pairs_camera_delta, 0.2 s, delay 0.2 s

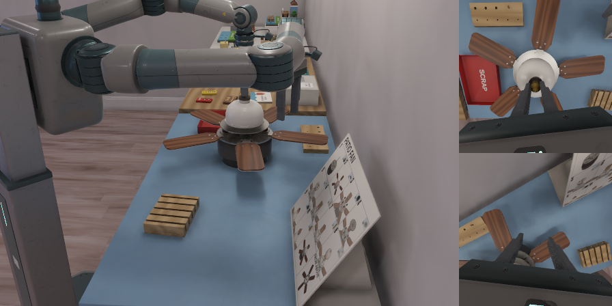R 184 -127 1458, 1 90 43, -64 34 -69, 66. L 53 -220 1639, 1 90 44, 5 43 -90, 25. Base. Camera 771, -1 -90 -43

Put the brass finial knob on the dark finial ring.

R: position x=+0 y=+0 z=+0 | L: position x=+0 y=+3 z=+1 rotation rx=+0.6 ry=+51.9 rz=+24.9 grip=-25 | base forward=+0 left=+0 turn_left=+0.0
